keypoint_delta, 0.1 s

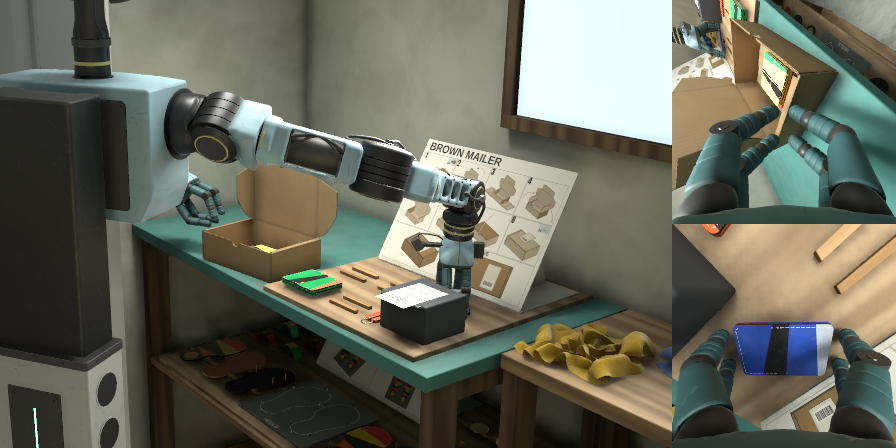R 242 681 1796, -5 100 7, 1 -7 100, 112, tips 19 -64 131, 19 64 131, -19 64 131, -19 -65 131. L -278 621 2152, 76 58 -29, -54 81 21, 9, tips 19 13 131, 19 -13 131, -19 -13 131, -19 13 131. Base. Camera 1561, 0 28 96, 100 -2 0

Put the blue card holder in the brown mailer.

R499503499500500506500500497i500499500m500500500r500501500 L500500500498504501503497499t500500500i500499500m500500500r500500500 B500500500
